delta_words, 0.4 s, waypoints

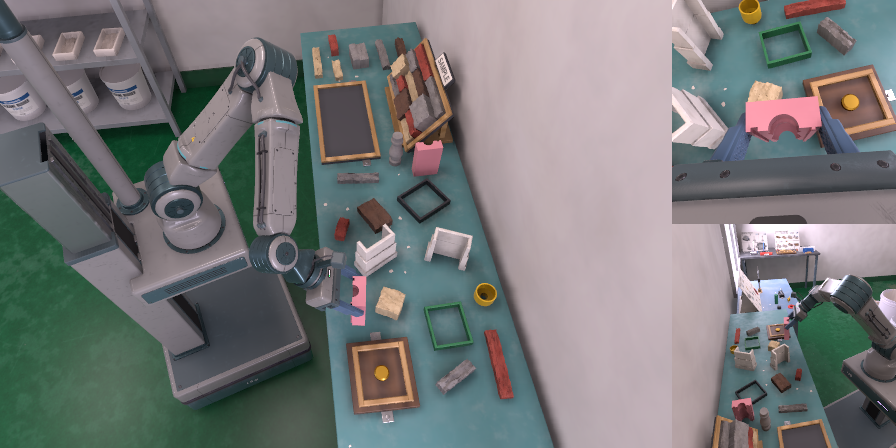R 8 869 380, 66 75 -4, -5 -1 -100, 66. Base. Camera 1019, -3 84 54, 100 4 0

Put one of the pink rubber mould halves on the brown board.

R right 60 up 6 near 114 ccw 8 close 6 B500500500
